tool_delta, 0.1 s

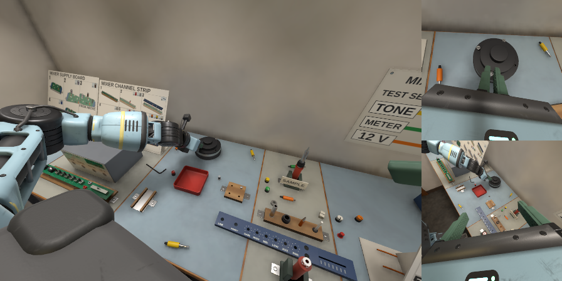R 214 91 131, -39 61 69, 71 -27 65, 110. L -53 462 559, 42 70 59, 81 1 -58, 9. Base. Head 30 38. Camera 538, 0 62 79, 100 0 0

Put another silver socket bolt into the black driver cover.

R500500500 L497500503500500500492 B500500500 E499500
